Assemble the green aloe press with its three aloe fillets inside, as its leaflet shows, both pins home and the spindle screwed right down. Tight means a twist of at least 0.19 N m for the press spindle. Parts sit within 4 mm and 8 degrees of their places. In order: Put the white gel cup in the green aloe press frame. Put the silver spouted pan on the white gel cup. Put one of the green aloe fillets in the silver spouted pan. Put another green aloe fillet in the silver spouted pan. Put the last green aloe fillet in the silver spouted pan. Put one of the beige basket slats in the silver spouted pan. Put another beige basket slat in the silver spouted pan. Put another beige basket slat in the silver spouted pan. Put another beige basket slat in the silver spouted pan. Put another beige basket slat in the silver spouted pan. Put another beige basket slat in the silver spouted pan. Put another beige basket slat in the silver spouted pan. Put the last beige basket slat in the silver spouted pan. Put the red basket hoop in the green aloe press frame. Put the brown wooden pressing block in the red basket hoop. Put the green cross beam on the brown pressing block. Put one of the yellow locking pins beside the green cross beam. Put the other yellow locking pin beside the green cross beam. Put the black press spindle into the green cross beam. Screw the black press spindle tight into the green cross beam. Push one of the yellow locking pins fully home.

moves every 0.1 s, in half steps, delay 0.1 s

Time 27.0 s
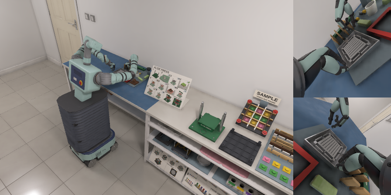C537 R457794764500600500423500563000t513530604i513548605m505536562e470761680 L415794760500600500437500423000t513470605i513452605m505463563e339738783

R501498496 L500498497
R503508497502498501500 L503508497
R504520495 L505520497
R504526495 L503526497
R501526496 L500526497
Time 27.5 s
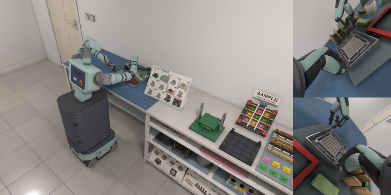C537 R457796764500600500422500563000t513530604i513548605m505536562e470762680 L416796760500600500437500422000t513470605i513452605m505463563e340739783

R497520497 L500520497
R497514497 L500514497
R500506497 L500506497
L500500497
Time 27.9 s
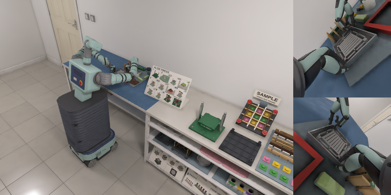C537 R457801764500600500422500563000t513530604i513548605m505536562e469765679 L416802760500600500437500422000t513470605i513452605m505463563e340743783

hold
hold
Li500499500
R498498496t500502500i500499500 Lt500497500i500501500
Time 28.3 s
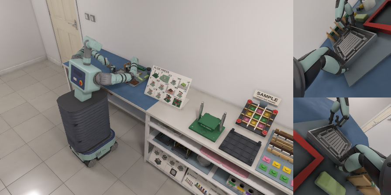C537 R457802764500600500422500563000t513530604i513548605m505536562e469765679 L416802760500600500437500422000t513470605i513452605m505463563e340743783

Rt500504500i501496500 Lt500495500i501504500
R500498497t500504500 Lt500495500
Ri501495500 Lt500498500i501505500
Rt500504499i500494499 Lt500494498i500505498
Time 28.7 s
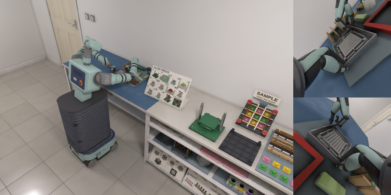C537 R457802764500600500422500563000t513532605i514546606m505536562e469765679 L416802759500600500437500422000t513467605i514454606m505463563e340743783

Rt502517493i503484492m500500498 Lt502482492i503517492m500500498
Rt503528485i505474484m500500497 Lt504471484i506527483m500500497
Rt504532481i507471480 Lt505467480i507530480
Rm500500497 Lt505468481m500500497
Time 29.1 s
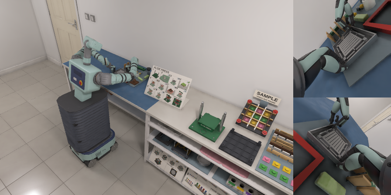C537 R457802764499600500422500563000t513534604i514543605m505536561e469765679 L416802760500600500437500422000t513466604i514456605m505463561e340743783

Rm500500497 Lm500500497
hold
R500494497m500500497 L500494497m500500497
R500490497 L500490497
